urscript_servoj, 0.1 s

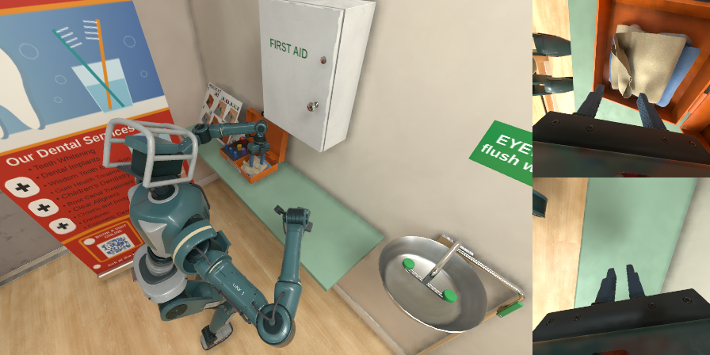R joints 111 83 -98 126 -87 71 -75, 416 -294 122, 41 24 -88, 77 43 47, 20. L joints 94 30 -90 67 106 -104 -50, 522 184 82, -27 -7 -96, 96 0 -27, 59. Torso joints 265. Base. Camera -4 -684 935, 41 60 -69, 81 -59 -4
servoj([1.9340, 1.4503, -1.7128, 2.2040, -1.5183, 1.2408, -1.3149]) # right
rq_move(209) # right
servoj([1.6460, 0.5154, -1.5650, 1.1627, 1.8464, -1.8084, -0.8756]) # left
rq_move(118) # left
set_torso([0.265])
set_base([0.000, 0.000, 0.0000])

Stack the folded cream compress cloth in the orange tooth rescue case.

servoj([1.6396, 0.5162, -1.5658, 1.1645, 1.8426, -1.8024, -0.8760]) # left
set_base([0.000, 0.000, 0.0005])
